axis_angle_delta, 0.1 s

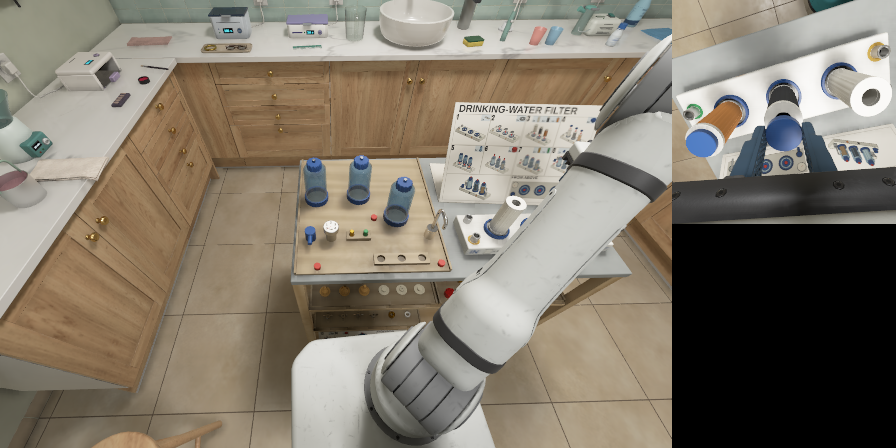R 425 -472 202, 0 1 -100, 26 97 1, 36. Base. Camera -2 143 703, 60 -6 -80, -10 -100 0

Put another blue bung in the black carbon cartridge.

position: 0.0 0.0 -0.3; gripper: 2.7
base: 0.0 0.0 0.0
